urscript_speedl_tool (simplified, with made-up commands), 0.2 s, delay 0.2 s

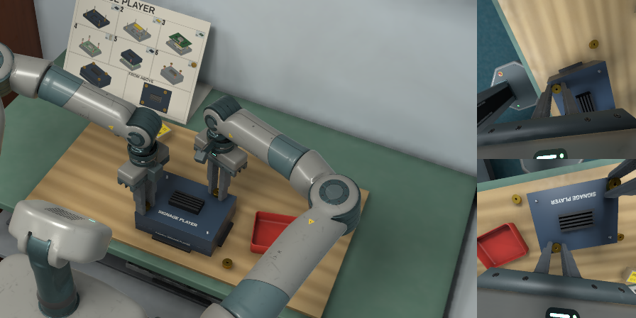R 37 1321 1153, 0 100 0, -75 0 66, 22. L -138 1321 1101, 0 100 0, 58 0 82, 23. Base. Camera 2214, 5 72 69, 100 -7 0

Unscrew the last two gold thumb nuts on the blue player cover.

right: speedl(in_tool([-0.001, -0.001, 0.000, 0.01, 0.00, 2.11]), a=5)
right: rq_move(187)
left: speedl(in_tool([0.000, -0.001, -0.001, 0.00, 0.00, 1.85]), a=5)
left: rq_move(186)
set_base([0.000, 0.000, 0.00])
